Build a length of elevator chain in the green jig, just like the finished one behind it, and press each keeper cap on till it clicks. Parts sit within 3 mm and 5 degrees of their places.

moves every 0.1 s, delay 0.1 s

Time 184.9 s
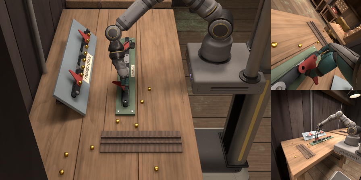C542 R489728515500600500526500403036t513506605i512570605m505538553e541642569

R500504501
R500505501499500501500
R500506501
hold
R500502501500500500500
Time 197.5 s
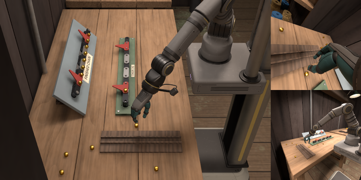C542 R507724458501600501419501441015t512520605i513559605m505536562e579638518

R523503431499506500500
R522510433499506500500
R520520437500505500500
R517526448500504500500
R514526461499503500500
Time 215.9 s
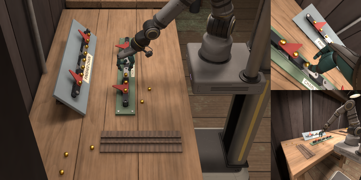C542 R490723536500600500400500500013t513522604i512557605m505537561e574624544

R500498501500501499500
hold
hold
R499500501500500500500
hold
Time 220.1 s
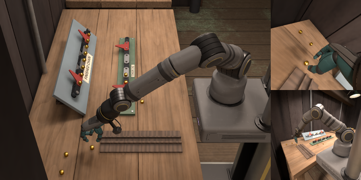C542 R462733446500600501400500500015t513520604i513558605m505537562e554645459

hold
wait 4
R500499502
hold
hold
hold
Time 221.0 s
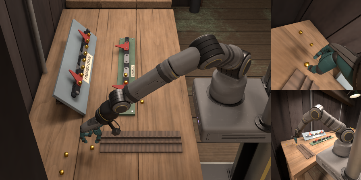C542 R461733445500600500400500500015t513520604i513558605m505537562e554645459

hold
R500508500
R500516500
R500521500499500499500
R499519501t500502500i500499500
R499513501t500504499i500495499m500499500
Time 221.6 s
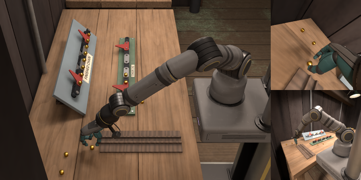C542 R461738445500600500400500500015t513520604i513558605m505537562e553647458

R500507501500500500500t500502500i500499500m500499501
R500503501
hold
hold
Rt500502500i500497500
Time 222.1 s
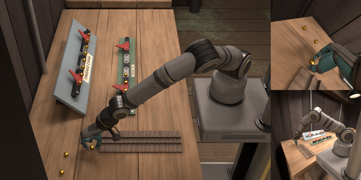C542 R461741445500600500400500500012t513522604i513557605m505536563e551649458

Rt500504500i500495500
Ri500494500
Rt500504500i501494500
Rt500504500i501494500
Rt500499500i500498499
Rt500504499i500495498m500500499
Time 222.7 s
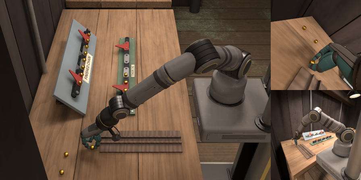C542 R461741445500600500400500500005t513526605i513551606m505536563e551649458

Rt501507498i501493498m500500497
Ri501494498
Rt501508498i501494498m500500497
Rm500500497
hold
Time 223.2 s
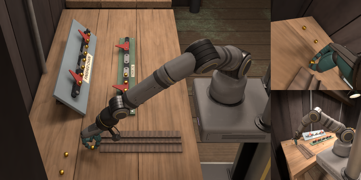C542 R461741445500600500400500500004t513526604i513549605m506536559e551649458

hold
R500485502m500500497
R501470505
R505458517
R509457531
R513464548m500501499
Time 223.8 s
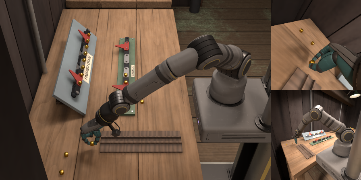C542 R462734446500600500400500500004t513526604i513549605m506536555e553645460

R516473558
R518484563
R518492565
R518497566
R518499566
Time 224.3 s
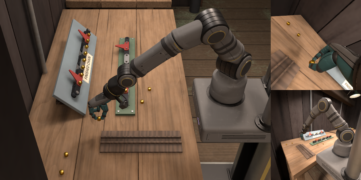C542 R468724468500600500400500500004t513526604i513549605m506537554e558631475

R518500566
R518500566
R518499566
R518499566
R518499567
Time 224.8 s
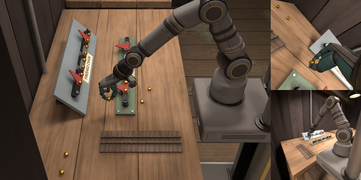C542 R476724497500600500400500500004t513526604i513549605m506537554e562625499

R518500567
R518499567
R519499567e516502536
R519499567
R518500566
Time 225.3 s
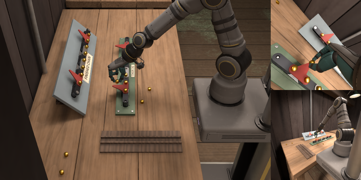C542 R483724520500600500400500500004t513526604i513549605m506537554e567625513

R517503563
R516505557
R513508545500500499500
R509509531
R505507518
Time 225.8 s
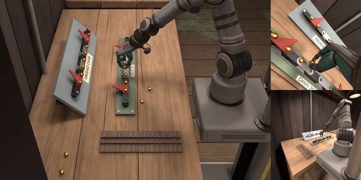C542 R490725545500600499400500500004t513526604i513549605m506537554e571628525

hold
hold
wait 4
R499500499
hold
hold
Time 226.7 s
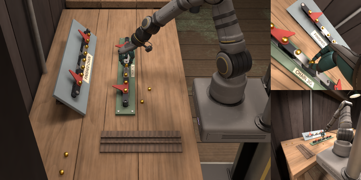C542 R491727549501600500400501500004t513526604i513549605m506537554e571629527

hold
R499502500500500501500
R499504500
R499505500
R500505501
R500506500
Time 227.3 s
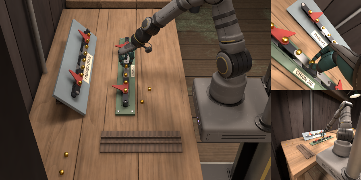C542 R491728549500600500400500500004t513526604i513549605m506537554e571630529

R500507500
hold
hold
hold
hold
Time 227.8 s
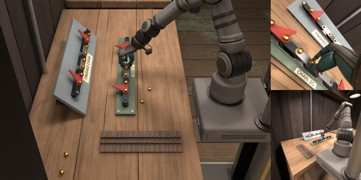C542 R491730549500600500400500500004t513526604i513550605m506537554e571631530

Rt501504499i500497499
Rt500499500i500499500
Ri500501500
Rt500498500i500501500
Rt500498500i500502500
Rt500497500i500503500
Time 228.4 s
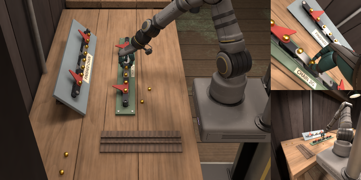C542 R491730549500600500400500500007t513524604i513551605m506537554e571631530

Rt500497500i500505500m500500501
Rt500499500m500498503
Rm500499504
Rm500500505
R499496500m500501505
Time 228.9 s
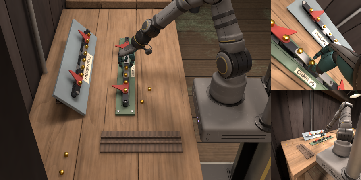C542 R491730549500600500400500500012t513522604i513556606m506536558e571631530

R499488498i500501500
R495483491500499500500
R490482477500498500500
R482487462500497500500t500498500i499501500
R476493450500496500500
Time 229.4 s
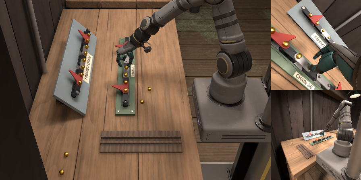C542 R489725545500600500400500499012t513522604i513557606m506537562e571628526

R472497442500496500500i500501500
R471499438500496500500
R470499436500496500500
R471500436500496500500
R470500436500496500500
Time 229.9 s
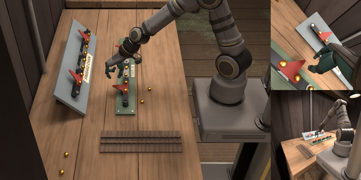C542 R477724519500600500400500493015t512520604i513558606m506537562e562627514

R470500436500496500500
R470499436500496501500
R471499436500495501500
R471500436500495501500
R471500435500496500500
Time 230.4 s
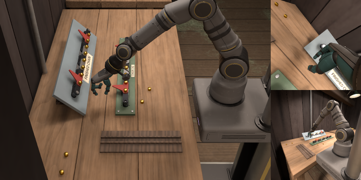C542 R466724496500600500401500488015t512520604i513558606m506537562e555629503

R471500435500496500500
R471499436500496500500
R471499436500496501500
R471499437500496501500
R471501436500496501500
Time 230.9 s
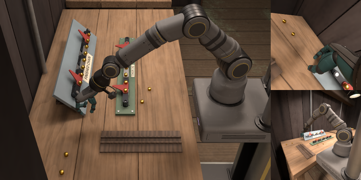C542 R454724470500600500402500482015t512520604i513558606m506537562e547636487

R471504437500496501500
R472511439500496500500
R473520442500496500500
R478525451500496500500
R483524464499496501500
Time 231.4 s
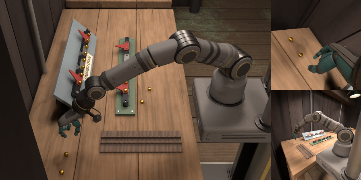C542 R442729443501600501403501476015t512520604i513558606m506537562e537656471

R490517478
R495509490
hold
hold
R500500501
